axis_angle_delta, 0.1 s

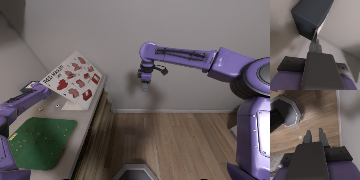R 524 -61 192, 0 0 -100, 99 -16 0, 26. L 662 748 88, 63 73 -27, 0 35 94, 0. Base. Head 0 45. Camera 131 0 564, 71 0 -71, 0 -100 0

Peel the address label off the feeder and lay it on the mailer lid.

right position: 0.0 0.0 0.0
left position: 0.0 0.1 0.4; rotation: -0.94 0.35 -0.04 0.4; gripper: 0.0
base: 0.0 0.0 0.0
